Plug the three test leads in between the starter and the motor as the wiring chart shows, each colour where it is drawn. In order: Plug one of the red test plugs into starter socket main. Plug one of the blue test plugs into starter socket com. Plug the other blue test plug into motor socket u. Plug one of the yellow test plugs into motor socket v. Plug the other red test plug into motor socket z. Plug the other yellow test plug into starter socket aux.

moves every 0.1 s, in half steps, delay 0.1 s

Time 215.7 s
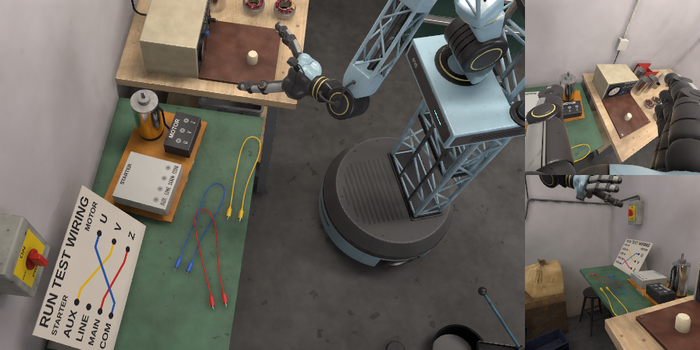C564 R521792477430529565559472576153t500408676i530590678m500590678r470590678e619680480

hold
B501500503
B503500510
B507500521
B511500532
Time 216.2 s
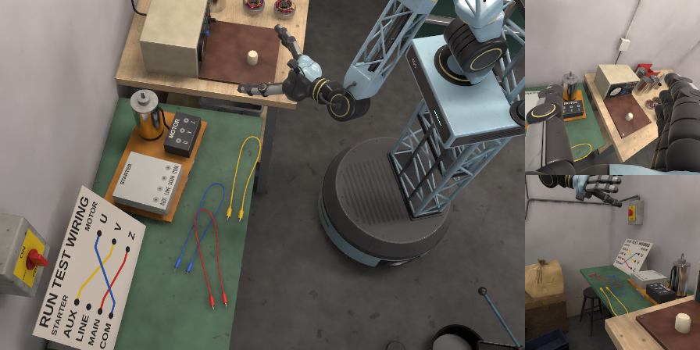C564 R520792474429529564557472577153t500408676i530590678m500590678r470590678e619680479

R500500496 B514501542
B517501551
B519501558
B522501564
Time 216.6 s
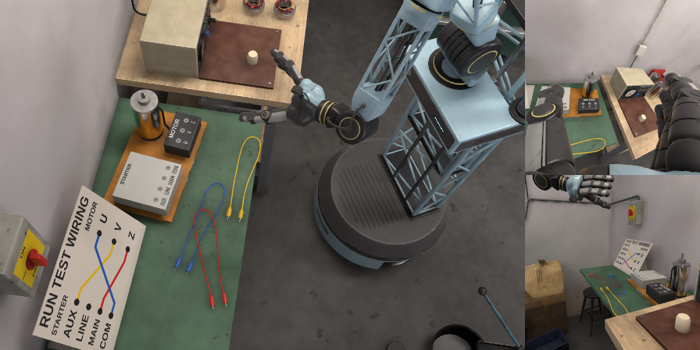C564 R520792450421529554547472584153t500408676i530590678m500590678r470590678e616680470

R500500500 B523502570
R501500497 B525502574
B525502576
B526502576
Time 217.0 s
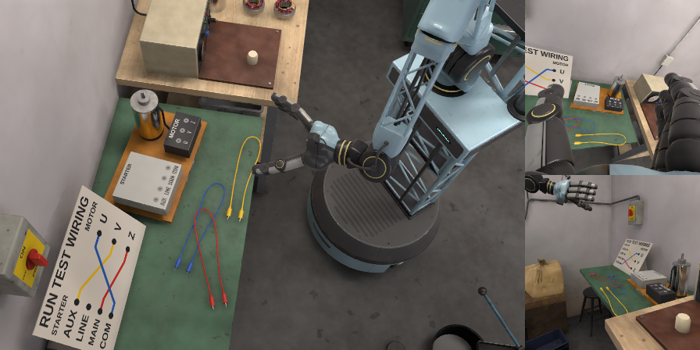C564 R525792413411529536529472592153t500408676i530590678m500590678r470590678e615680454

B525502575
B525502572
B523502569
B521501563
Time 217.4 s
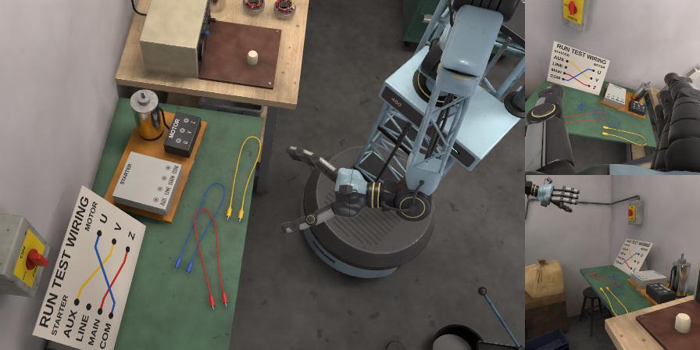C564 R538792377406529516508472596153t500408676i530590678m500590678r470590678e617680436

R499500503 B519501556
B516501549
B513501541
B510501530
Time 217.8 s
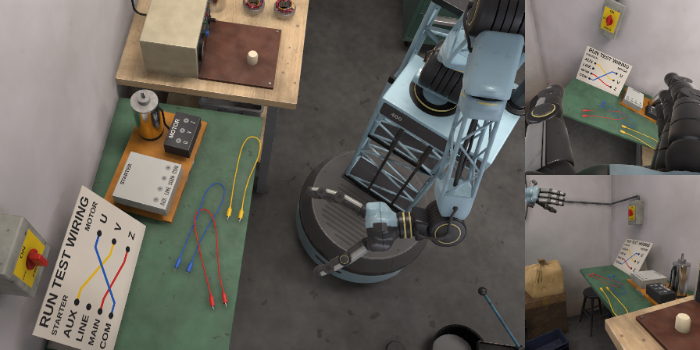C564 R552792353404529501493472596153t500408676i530590678m500590678r470590678e621680423

R499498503 B507501519
R497500502 B503500509
R495500503
hold
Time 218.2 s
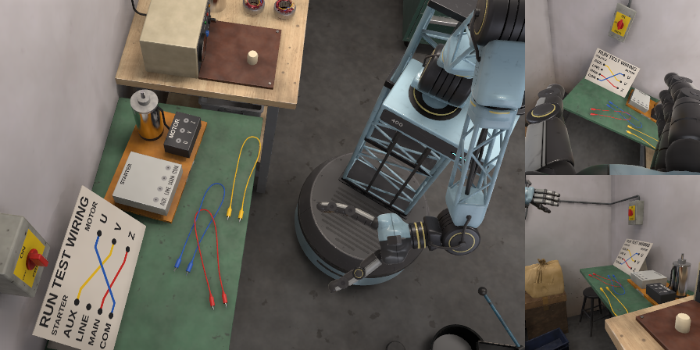C564 R557792346404529496488472595153t500408676i530590678m500590678r470590678e623680419

hold
hold
Ri500502499r500502499
Ri500510495r500510495
Ri500520490r500520490
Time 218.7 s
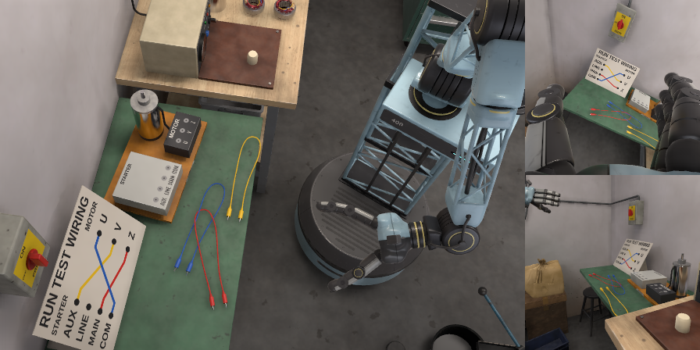C564 R557792347404529496488472595153t500408676i530591678m500590678r470591678e623680419

Ri500523487r500523487
Ri500524484r500524484
hold
Ri500510492r500510492
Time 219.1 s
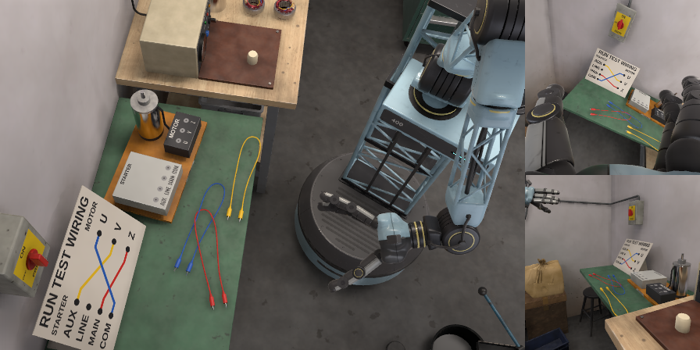C564 R557792347404529496488472595153t500407676i530615665m500590678r470615665e623680419

hold
hold
R484524501496500498500t500503500m500497500
R465552501491500494500t500507500m500494500
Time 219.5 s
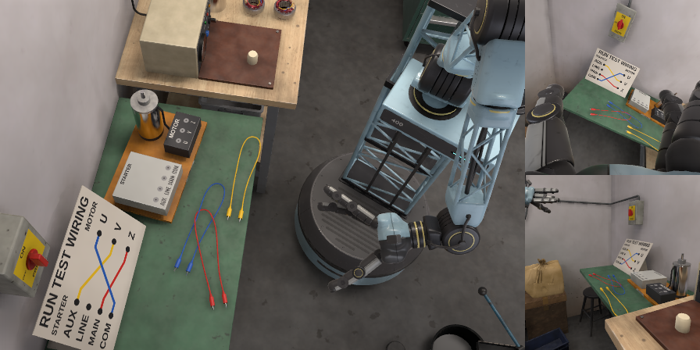C564 R557792347404529496488472595153t500407676i530625657m500590678r470625657e623680419

R445576500480502484500t500509500m500491500
R439586501467504474500t500510500m500490500
R443582503456508464500t500510499m500490499
R446574504452510459500t500508499m500490499
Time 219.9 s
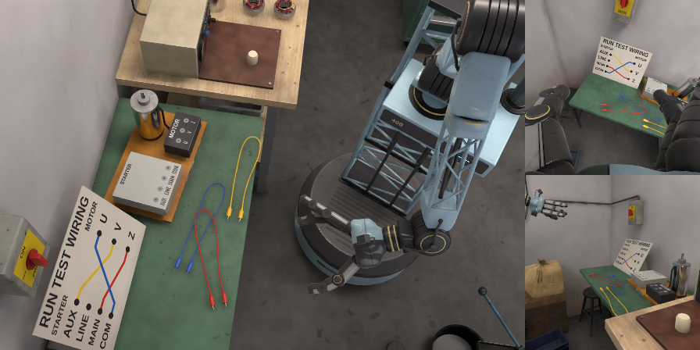C564 R545809346409540492488491599137t500418676i530625657m500578679r470625657e616684414

R449568502451510458500t500507500m500490500
R450570504451512458500t500506500m500490500e444504536
R450570504452514455500t500507500m500489500e436510534
R447572503454516454500t500507500m500489500e431514533
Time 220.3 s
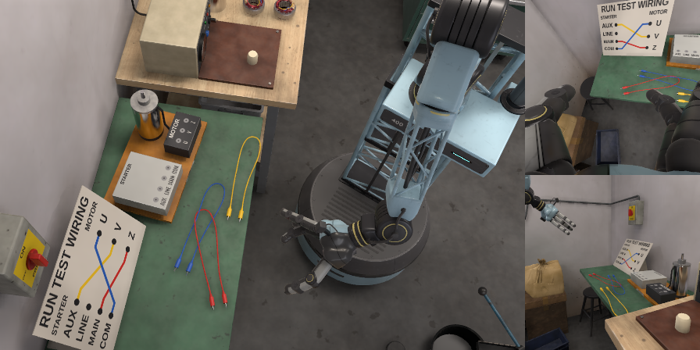C564 R535825346423561482501528596116t500427676i530625657m500566678r470625657e605686419

R447570503455518453500t500508500m500488500e423520532
R447572503458520453500t500508500m500488500e421528532
R447570503462520455500t500509499m500488498e416534532
R449568502465518456500t500509500m500489493e417540530
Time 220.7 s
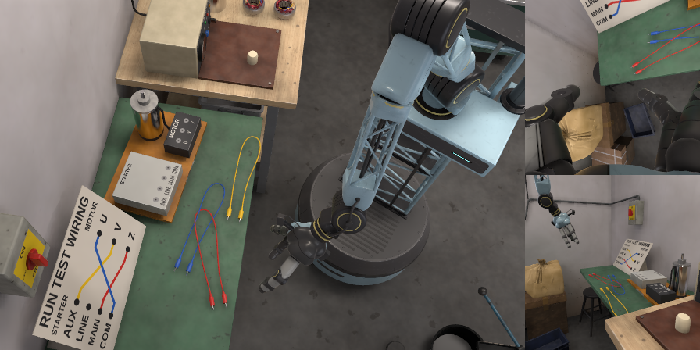C564 R524840346442576471527552581093t500435676i530625657m500551678r470625657e590690425

R452566502468520454500t500509500m500489488e409546537
R450570504470520453500t500509500m500490485e398558549
R444572502471522452500t500509500m500490489e395568548
R442578502474524448500t500509496m500490494
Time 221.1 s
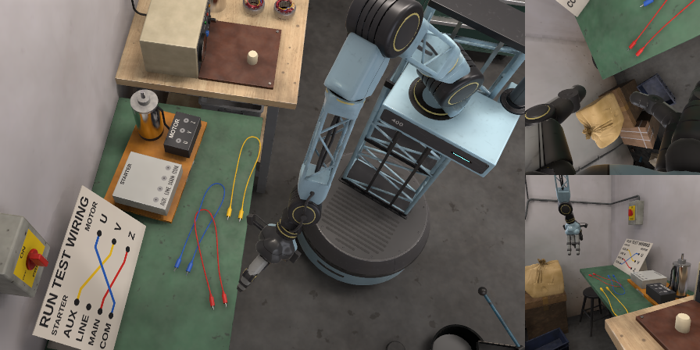C564 R514855347462584461557554562068t500445676i530625657m500536663r470625657e571700431

R442578499478524443500t500510491m500490498
R442578499480524444500t500511487m500494500e452574455
R444576498486524445500t500511485m500495500e455582445
R444576502492524446500t500510490m500495500e453594445
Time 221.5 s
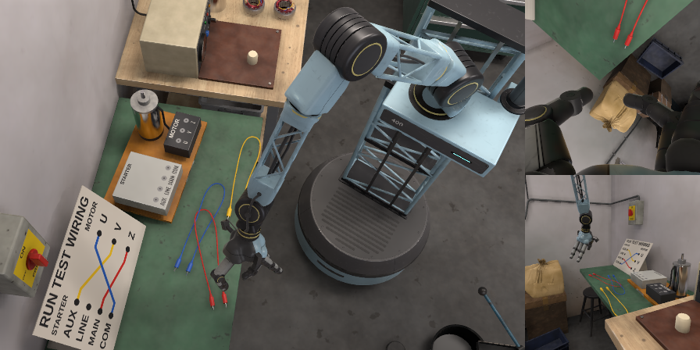C564 R502872346489587452585533541044t500459666i530625657m500526660r470625657e557715428

R446574501495522448500t500509495m500496500e454604446
R452576500499518453500t500507499e456612450
R457576499502516458500t500506500e456616462
R461578499503512467500t500505500
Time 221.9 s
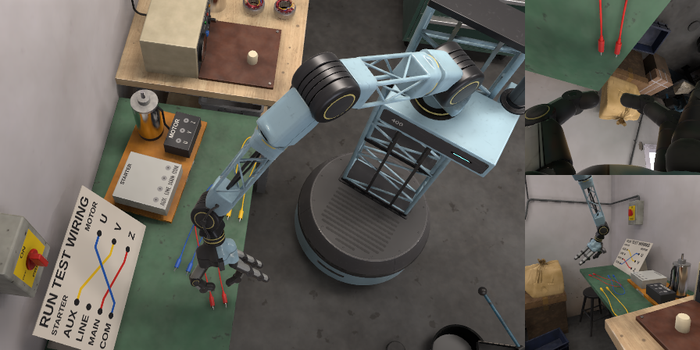C564 R492888346514586451596499527029t500469658i530625657m500522660r470625657e548737416

R467582500502510477500t500502500m500499500
R477578501501506487500t500502499i500498501m500496498r500498501
R488564500t500501500i500499500m500501500r500499500
R496542500m500501500r500501499
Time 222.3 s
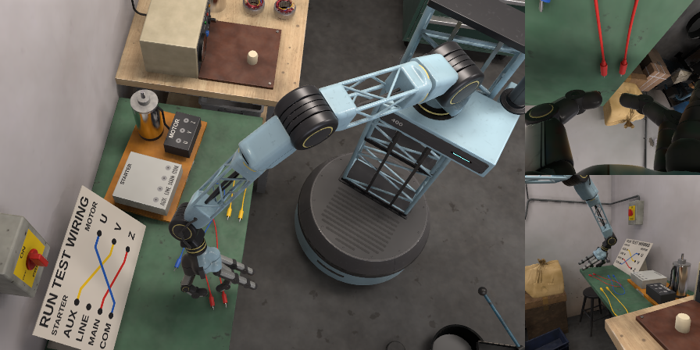C564 R486905346525584451596483521024t500473657i530623658m500520659r470623658e540760412

R500518500t500503499i500500501m500498499r500500501
R500504500t500502500i500501499m500501500r500501500
Rm500499500
Rt500502501i500501499m500502501
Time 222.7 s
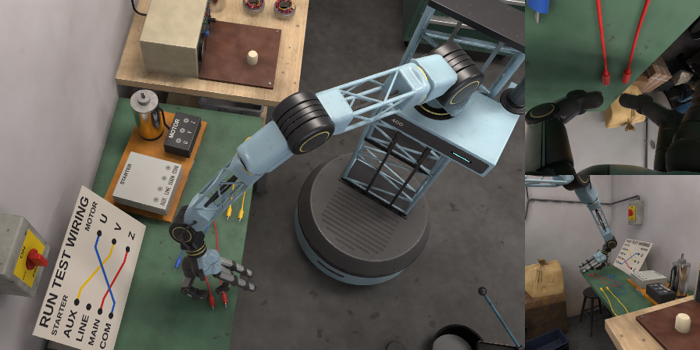C564 R486909346524584451596484521023t500475657i530624657m500520659r470624658e539765411

R498504497500496500500t500501501m500502501
R495514489500486500500
R493522485500480500500
R494526487500480500500
R497518492497486499500
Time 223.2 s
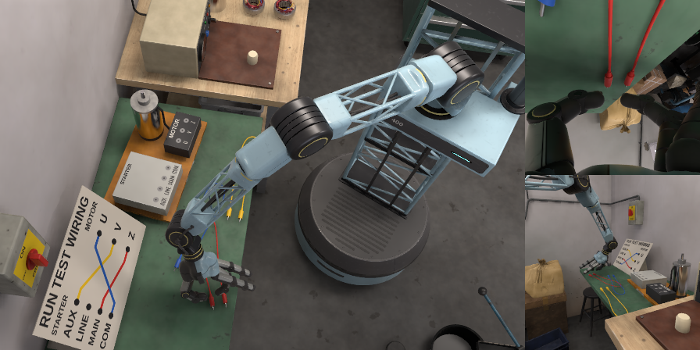C564 R485911345529584453594484529023t500476658i530625656m500522660r470625657e539771410

R501508497
R500502500500498500500
hold
hold
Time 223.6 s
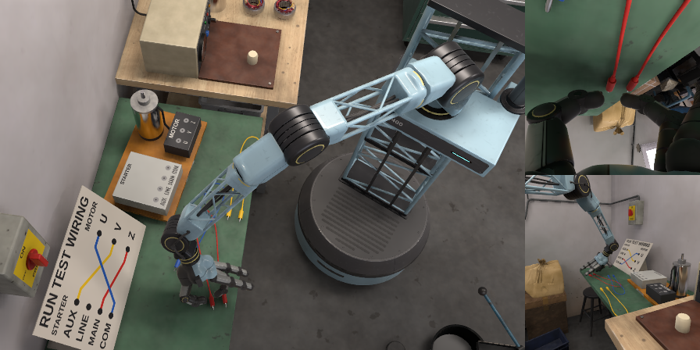C564 R485914344532583455592484535023t500476658i530625656m500522660r470625657e538776409

R500502500
R501504502
R501506502
R500508500500498500500
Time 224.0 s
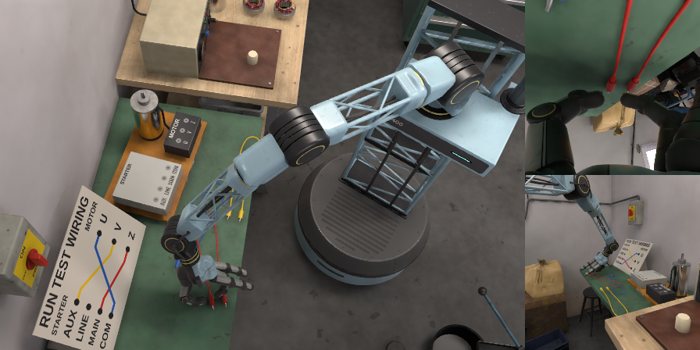C564 R485914344532583455592484536023t500476658i530625656m500522660r470625657e538776409

R500508500
R500510500
R501512502e497506509
R501512502
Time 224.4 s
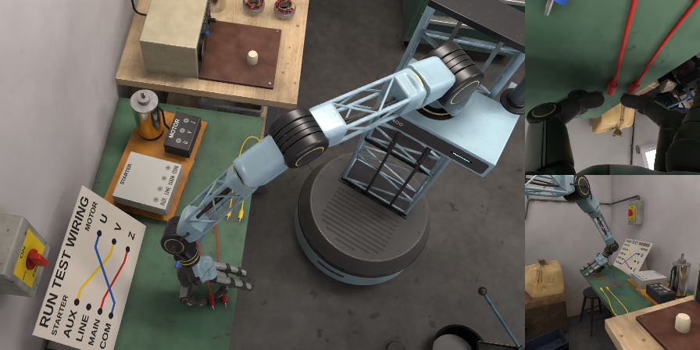C564 R485916344532583455592484536023t500476658i530625656m500522660r470625657e538778409

R500512500
R500510500
R500508500
R498506501
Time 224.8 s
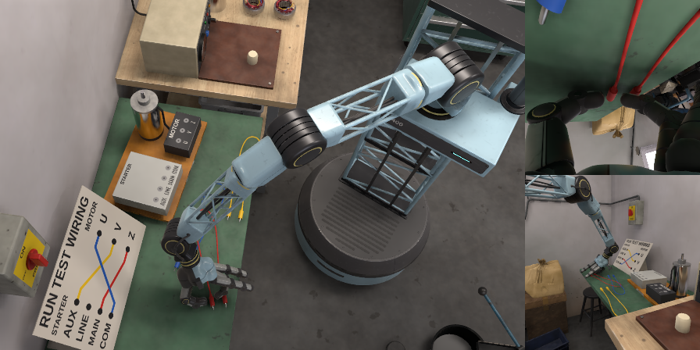C564 R485919344533583455592484536023t500476658i530625656m500522660r470625657e537780410

R500508500
R500510500t500499500
R500500500
R501498502
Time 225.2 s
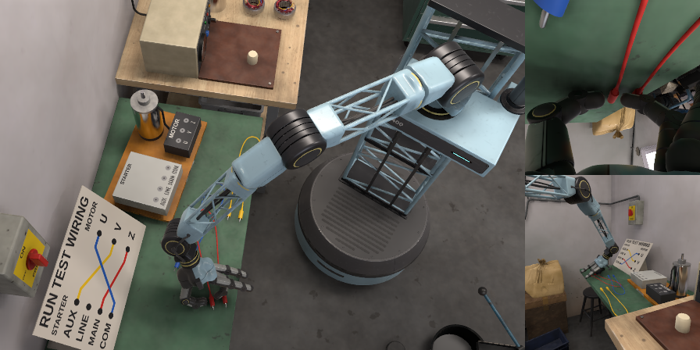C564 R484919344532583455592484537022t500477657i530625656m500522660r470625657e537781410

hold
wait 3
Rt500502500m500497500
Rt500505500m500495500
Rm500495500
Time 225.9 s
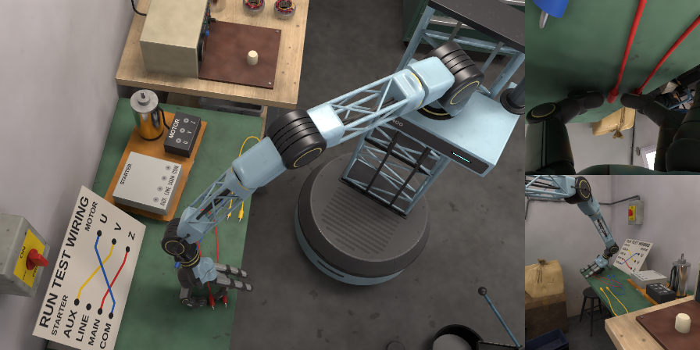C564 R485919344532583455592484536023t500476658i530625656m500522660r470625657e537781410

Rt500504500m500495500
Rt500503500m500495500
Rt500503500m500495500
Rt500504500m500495500
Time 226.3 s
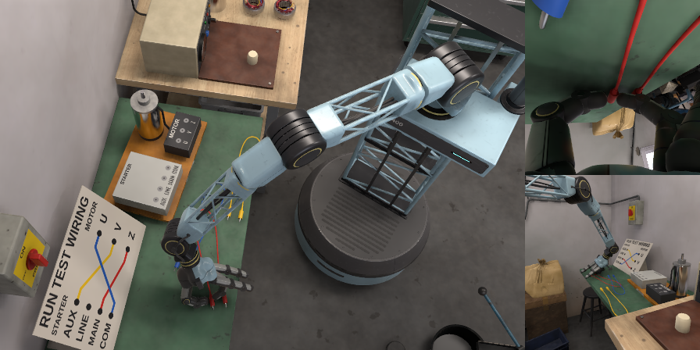C564 R485919344532583455592484536012t500480658i530625656m500515660r470625657e537781410

Rt500504500m500501500
Rt500501500m500501500
Rt500502497i500498502m500493496r500499501
Rt500506495i500494505m500485492r500496504
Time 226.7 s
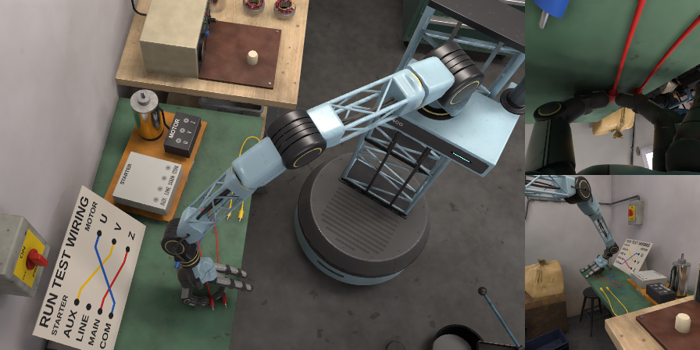C564 R485919344532583455592484536008t500483658i530625656m500514660r470625657e537781410

Rt500511493i500493506m500479488r500492506
Rt500512493i500492506m500480488r500492507
Rt500511494i500492506m500483490r500492506
Rt500508496i500492506m500488494r500492506
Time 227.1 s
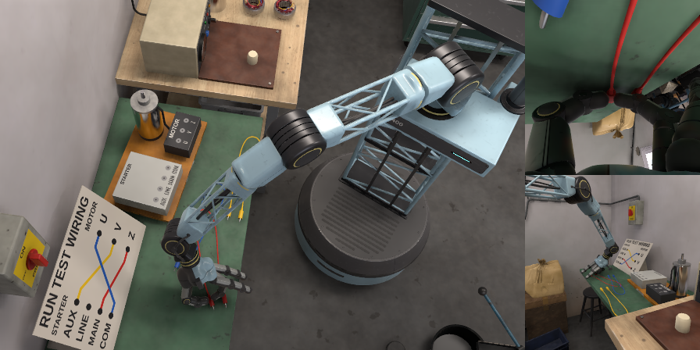C564 R485919344532583455592484536006t500482658i530618662m500512660r470618663e537781410

Rt500506496i500492505m500491495r500491506
Ri500492505
Ri500492505
Ri500492505
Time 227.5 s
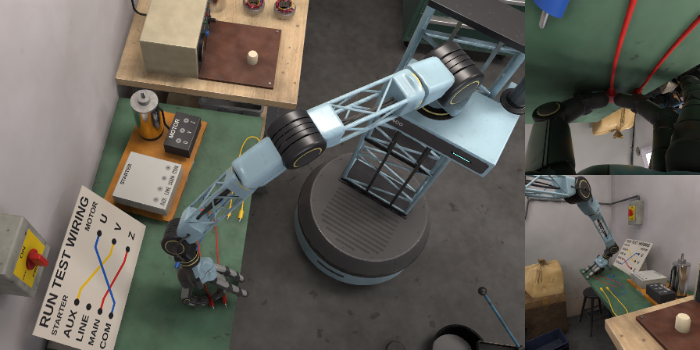C564 R485919344532583455592484536006t500482658i530608669m500512660r470604673e537781410

Ri500492504
Ri500492504m500490495
Rt500508496i500492504m500488494
R500500500499500503500t500509495i500492504m500486492
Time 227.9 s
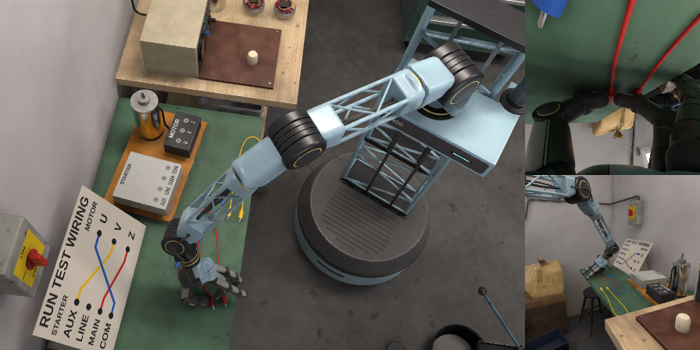C564 R485919344533583455592484536006t500482658i530602672m500512660r470602674e537781410

Rt500510494m500484490
Rt500512493m500482489
Rt500513492m500480487
hold
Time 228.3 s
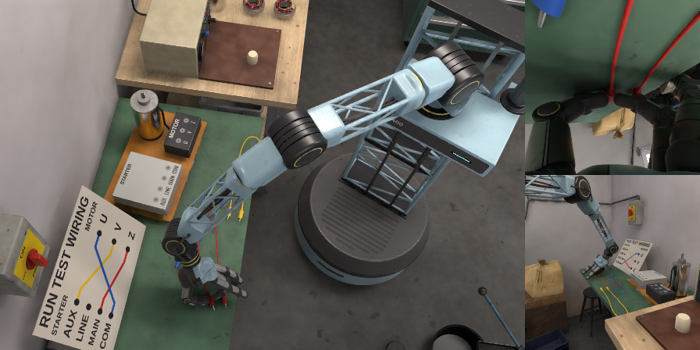C564 R485919344532584455592484536006t500482658i530602673m500512660r470602674e537780409

R499494498
R499474498
R499448498
R500420500499500506500m500481488
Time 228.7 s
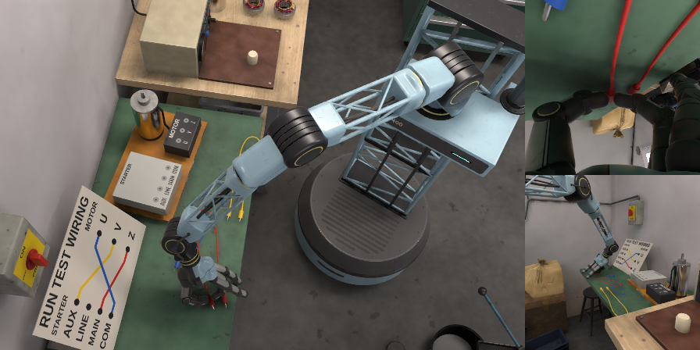C564 R484916344532584455592484536006t500482658i530596676m500512660r470602674e537778409

R502404503499498513500t500510494i500498501m500486492r500505497
R503402515500498522500t500509495m500487493
R502410522501498528500t500507496i500498501m500489494
R500422538503496534500t500506496i500499500m500491495
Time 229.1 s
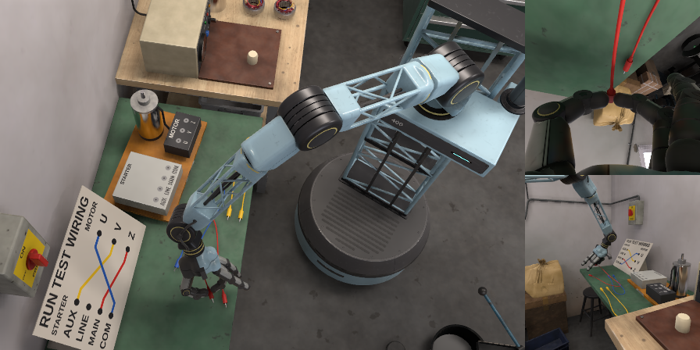C564 R485897346522586454593496537006t500482658i530594677m500512660r470604673e542758410

R501436557507496541500t500507496m500490494r500503498
R501448575512496545500t500506496i500501500m500491495
R500466588516494544500t500508495m500489493
R498486594519494545500t500509494i500501500m500487492
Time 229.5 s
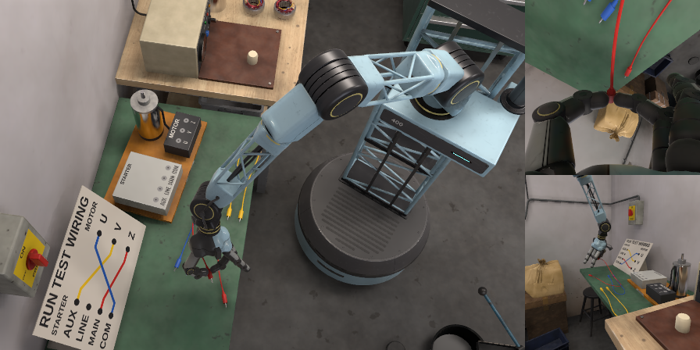C564 R484884359496591459589522540006t500482658i530594677m500512660r470605672e551733415

R495498596524494544500t500510494m500485491r500503498
R489500595527496542500t500511493m500483489
R486500592530496540500t500513492m500481488
R476504596538496540500m500480487
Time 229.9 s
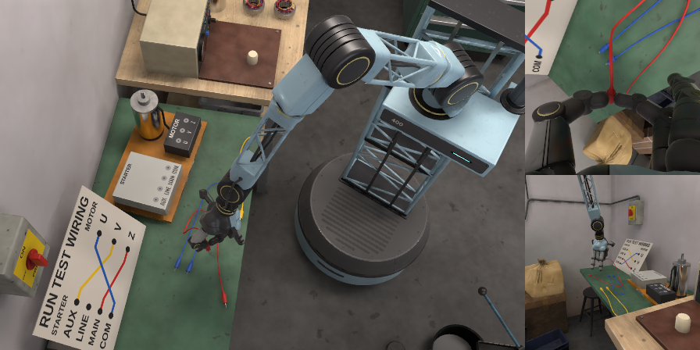C564 R482883379468591474577541549006t500482658i530594677m500512660r470605672e553721427

R468506599545494540500t500514492m500479487
R460504597548496538500e516514440
R454504591552498533500e519528419
R450506589554498529500e522544398
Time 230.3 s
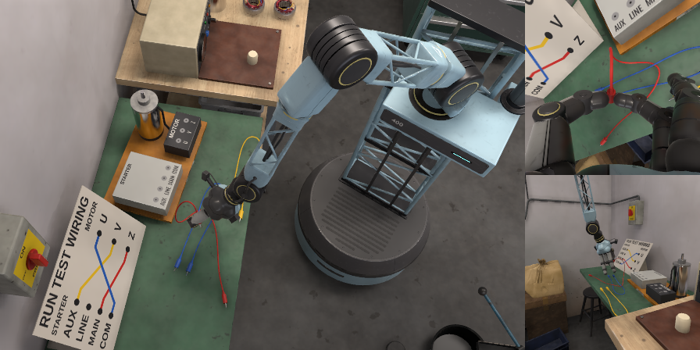C564 R474883400444583500562543566006t500483659i530594677m500512661r470605672e554720427

R448504581557500525500e521558389
R446502579558502524500
R443506582561502520500
R440512584557504515500
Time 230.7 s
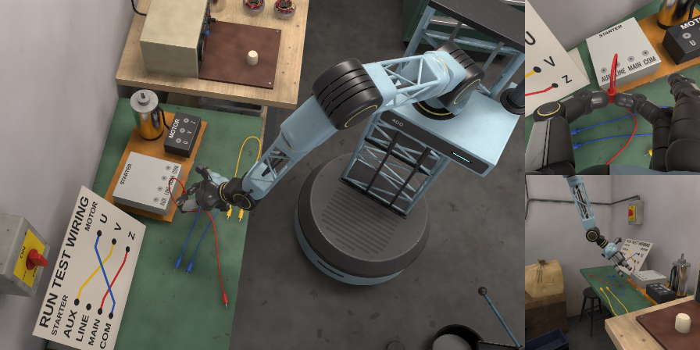C564 R463883419431566529556523580006t500483659i530594677m500512661r470605672e557730408

R439514582550504511500e481596453
R440518574534504509500e470582483
R444524564520504506500
R454526546
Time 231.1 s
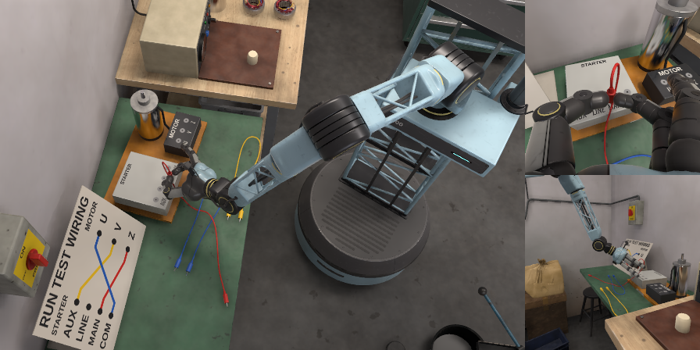C564 R450886437428549549557502582006t500483659i530594677m500512661r470605672e554748398

R465526527
R480514513
hold
Rt500511493i500499500m500484491r500502499
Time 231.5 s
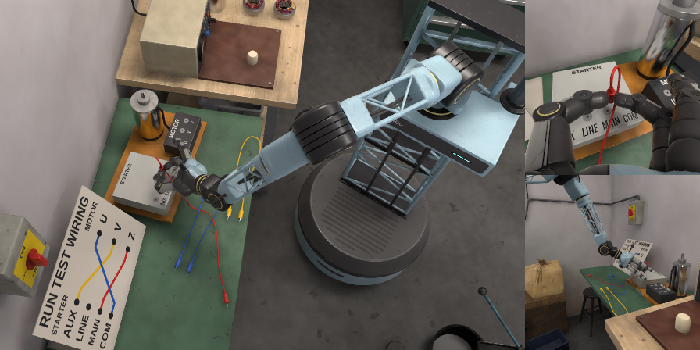C564 R444890442428548551557500582006t500483659i530594677m500512661r470605672e549756399

R500500500t500508495i500498501m500489494r500501499
R500502500t500507495i500499500m500490494r500501499
R501504497
R502508496i500501499r500498501
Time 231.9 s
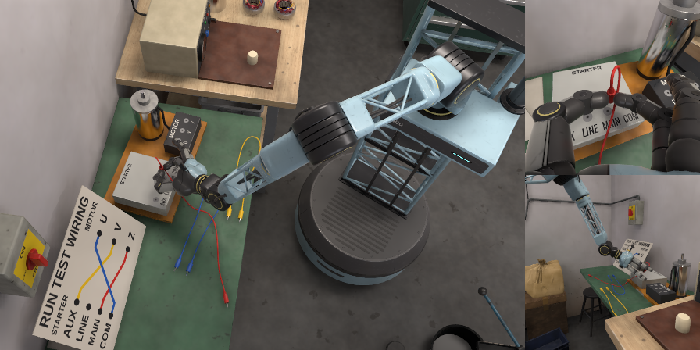C564 R444890442428548550557500582006t500483659i530593677m500512661r470606671e549756399

R501510494
R502510496t500507496r500496502
R502508496
R504510495r500497502
